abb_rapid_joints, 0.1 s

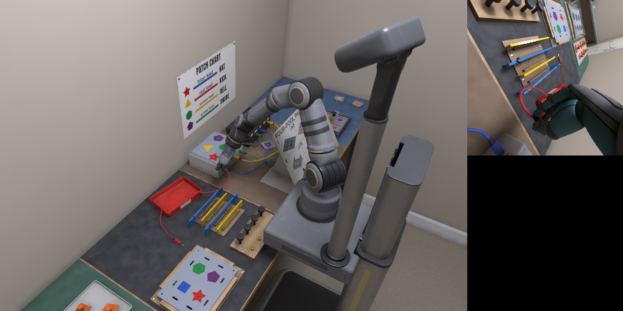R joints 33 26 20 115 41 35 -149, 477 -25 112, 40 -18 -90, -1 98 -20, 4, tips 12 29 104, 22 45 105, 5 47 105. Torso joints 577. Base. Camera -154 880 1093, 41 -65 -64, -85 -53 -1
MoveAbsJ [33.1,26.1,20.3,115.1,41.0,35.4,-149.1], vmax, fine, tool0;
g_MoveTo 4.5;
Set_thumb [12.5,28.8,104.5];
Set_index [21.7,44.6,104.9];
Set_middle [4.5,47.1,104.9];
Set_torso [577.2];
Set_base [0.0,0.0,0.0];

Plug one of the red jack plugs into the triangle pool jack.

MoveAbsJ [36.7,33.7,14.8,106.2,28.8,47.8,-156.4], vmax, fine, tool0;
g_MoveTo 0.0;
Set_thumb [15.4,52.3,94.3];
Set_index [18.0,34.8,100.4];
Set_middle [4.4,36.8,99.4];
Set_base [0.0,0.2,0.0];
